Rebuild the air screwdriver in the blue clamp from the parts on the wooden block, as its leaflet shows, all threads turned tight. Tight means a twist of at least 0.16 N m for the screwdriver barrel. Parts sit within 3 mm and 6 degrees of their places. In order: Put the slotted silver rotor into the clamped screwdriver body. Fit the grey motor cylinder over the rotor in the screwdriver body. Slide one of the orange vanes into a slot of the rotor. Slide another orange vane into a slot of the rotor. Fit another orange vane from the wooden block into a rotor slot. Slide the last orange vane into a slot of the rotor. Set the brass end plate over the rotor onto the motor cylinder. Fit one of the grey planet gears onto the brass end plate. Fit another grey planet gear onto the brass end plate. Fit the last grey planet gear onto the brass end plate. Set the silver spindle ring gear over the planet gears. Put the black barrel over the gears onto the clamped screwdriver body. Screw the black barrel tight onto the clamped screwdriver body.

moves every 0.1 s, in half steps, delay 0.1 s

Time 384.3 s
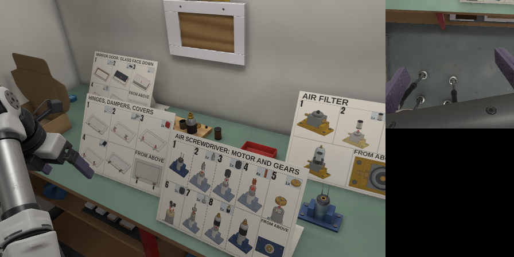C533 R417618392520593532594491468110e435618307

hold
R513496507501502499500e490492493
R532488519503504500500e470476480
R556478534507506501500e460462479
R576470544510508498500e482466499
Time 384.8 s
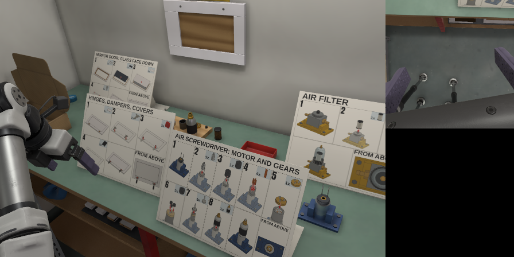C533 R422617395520592533594491466110e432615305

R589466551511510497500e508474521
R592466557511510497500
R595464557511510497500
R595462557511510497500
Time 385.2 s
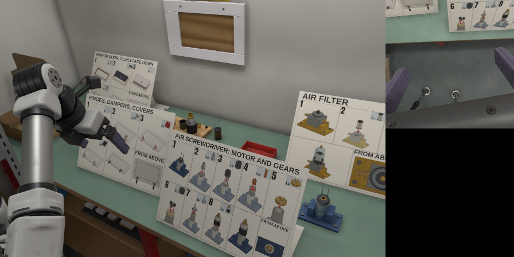C533 R440610406524589538591493459110e432609308

R595462557511512497500e535488550
R594464558513512495500e535490553
R594464558513510495500
R595464557513510495500
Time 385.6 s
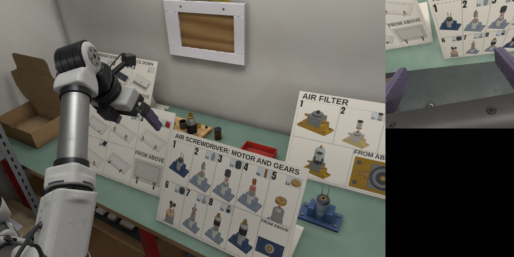C533 R460602417528586543588495452110e438606318

R595462557513510495500
R595462557511512497500
R595462557511512494500e533496570
R594462555511510494500e538506577
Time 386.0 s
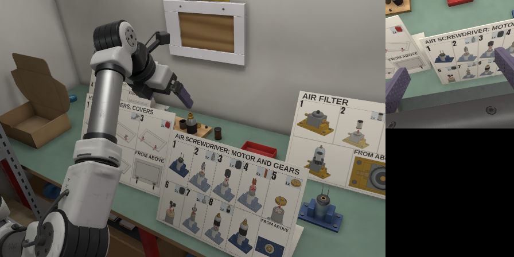C533 R479594429533582547584498445110e443602330

R594464555511510494500e528498576
R591464553511510494500e521494574
R576468547510510495500e515494566
R559476536507508496500e513500556
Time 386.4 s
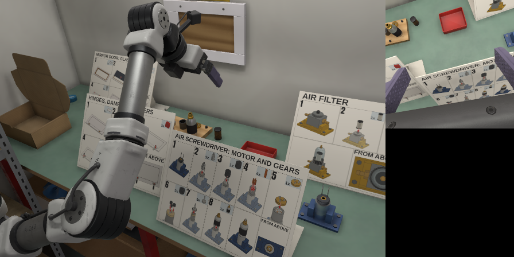C533 R498587439539577550580500440110e449601345

R536486523e508504538
hold
R503498503
hold
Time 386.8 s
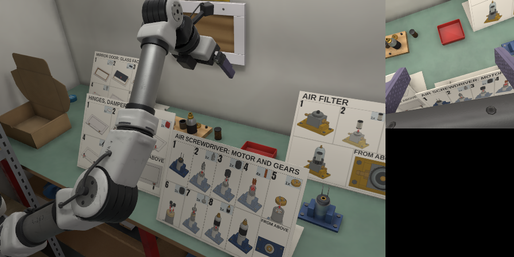C533 R504585443541576551578500437110e451601354

hold
R499496501
R500482500e501484499
R500466500e503466497
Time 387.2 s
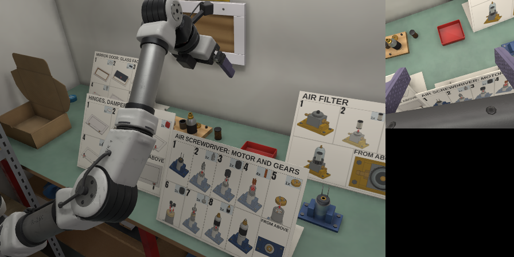C533 R504584443541576551578500437110e451601354

R500452500e500452497
R500446500e497448503
R500444500e496448504
R499448501e499452501
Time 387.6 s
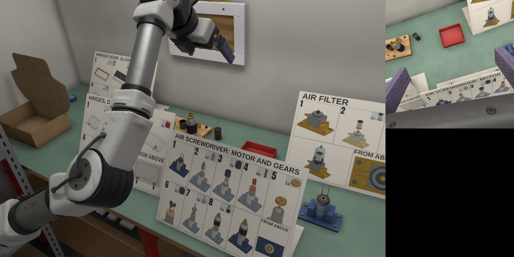C533 R504574443541576551578500437110e450592354

R500454500e501456499
R500458500e501458496
R501468499e503464491
R501482499e501482490
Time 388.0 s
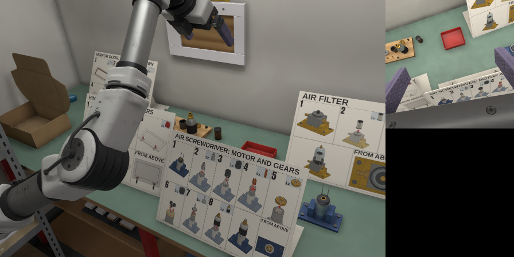C533 R504564444541576551578500437110e450582355

hold
hold
hold
R499498501
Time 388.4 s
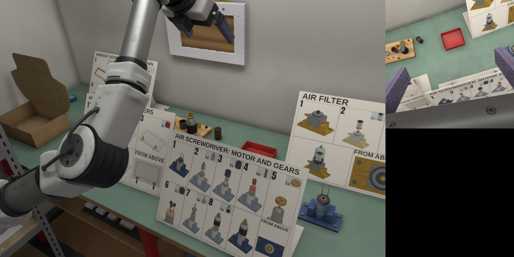C533 R505563443541576551578500437110e451580354

hold
B504500500
B514500500
B527499500
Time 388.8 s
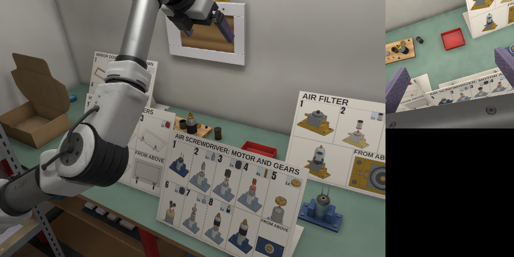C533 R505562444541576551578500437110e451579354

B539498500
B549498500
B558498500
B564498500
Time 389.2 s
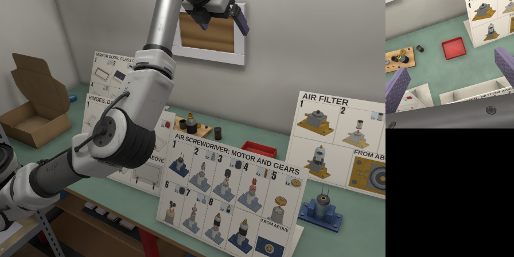C533 R517563456541576551578500437110e461579365

B567498501
B567498501
B564498500
B560498500
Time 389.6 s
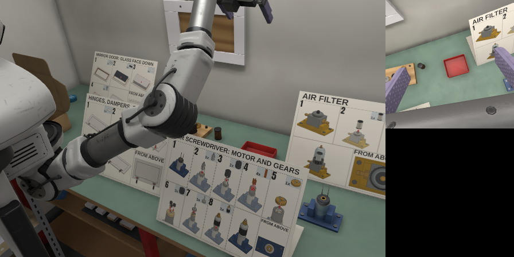C533 R536563478541576551578500437110e480579385

B553498500
B544498500
B532499500
B520499500
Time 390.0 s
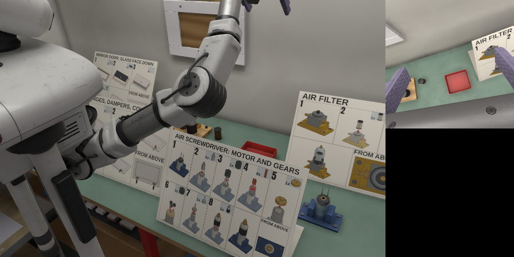C533 R550563493541576551578500437110e495579402

hold
hold
hold
hold
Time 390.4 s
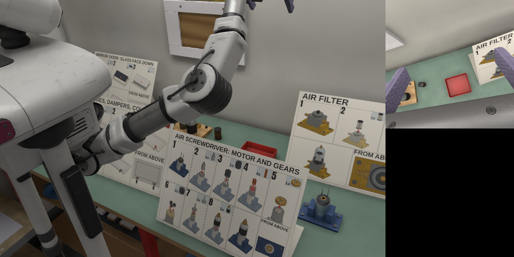C533 R552563495541576551578500437110e499579406

hold
hold
hold
R496502502500500500460
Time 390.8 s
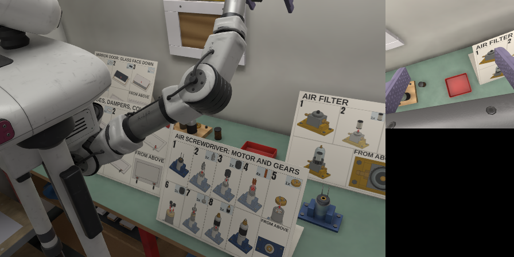C533 R552563495541576551578500437110e499579406

R485516513500500500460
R471534528500502500460
R453554544501502499500
R441566554501502499460
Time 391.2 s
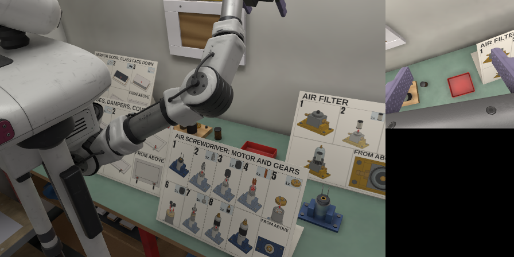C533 R548567499542576550577499437095e499581405

R434572558501502499460
R432572560503502500460
R432574560503500500460
R432574560500500500500
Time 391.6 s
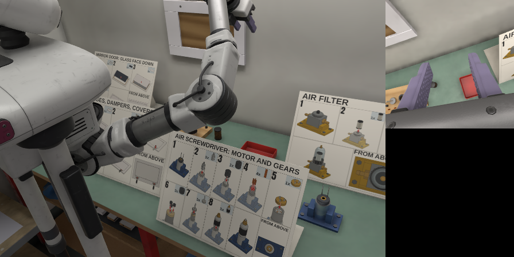C533 R534582511544574551576500435040e502586404

R432574560500502500500e511516532
R434574561
R434574561503502500500
R432572560
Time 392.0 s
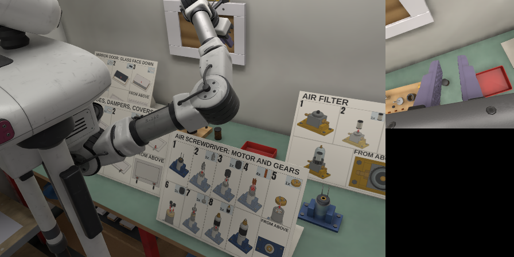C533 R520598524545574551576499435022e504589410

R432572560501502499500
R432572560501502499500
R432572560501502499500
R434572558501502499500
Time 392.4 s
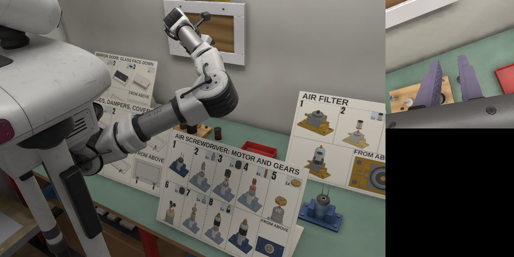C533 R506613537546572551574500433022e505591421

R435572560501502499500
R432574560501502499500
R432574560
R432572560503502500500
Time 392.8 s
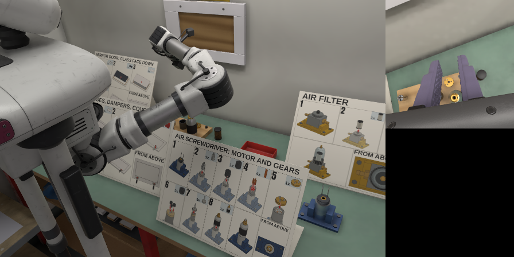C533 R492629550548572551573499432022e503593437

R435572560504502498500
R432572560
R432572560501502499500
R432572560501502499500
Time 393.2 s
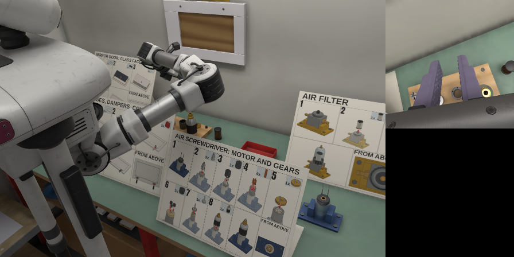C533 R478644563549570552573500431022e499599454

R434572561501502499500
R435572560501502499500
R434570558
R436566556503500497500
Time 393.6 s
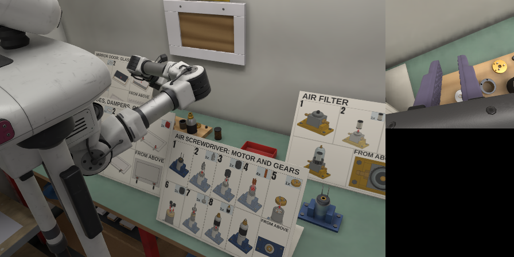C533 R464659575551569551571500430022e491607472

R449554545
R464538532
R482520516501502501500
hold
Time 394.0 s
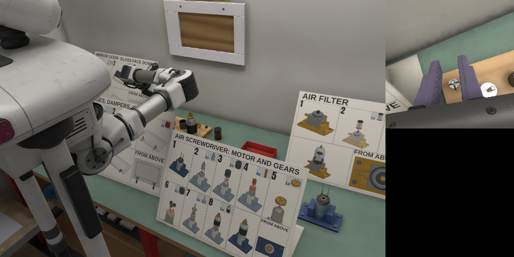C533 R455669584552568551571499429022e481614484

hold
hold
hold
hold
Re493466502
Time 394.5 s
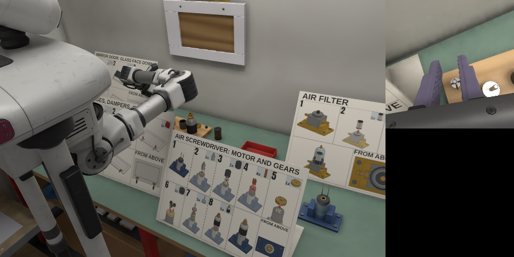C533 R454670584552568551570500429022e480615485

Re482430505
Re473414505
Re468420505
R501500499e462424505
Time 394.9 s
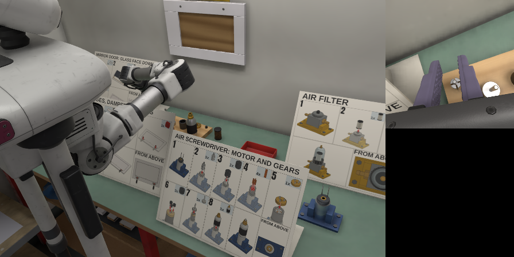C533 R454670584552568552571500429022e477604485

Re456426505
Re451430506
R501500499e448436506
Re445442506
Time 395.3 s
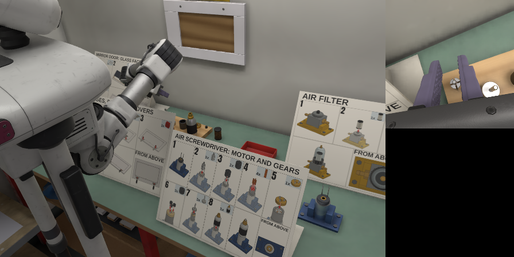C533 R454670584552568552571500429022e468588486

Re445448506
R500498500
hold
hold
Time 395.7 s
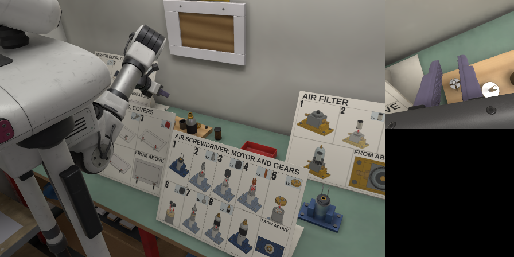C533 R454670584551568552571500429022e458578487

hold
hold
R493522502
R487546505e512546519
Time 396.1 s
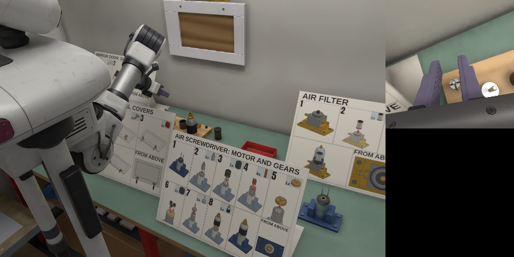C533 R454670584551568552571500429022e459579487

R490564505e526570522
R497568503501500499500e534578516
R497562500e529574513
R497550500e526564508
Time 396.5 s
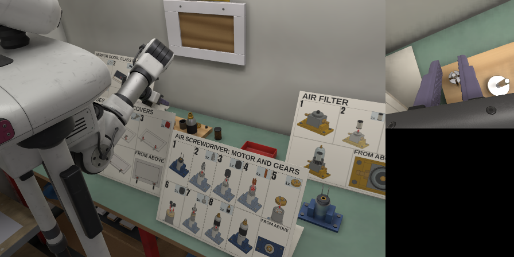C533 R453683585552568552571500429022e463591491

R499530501e517540502
Re506514500
hold
hold
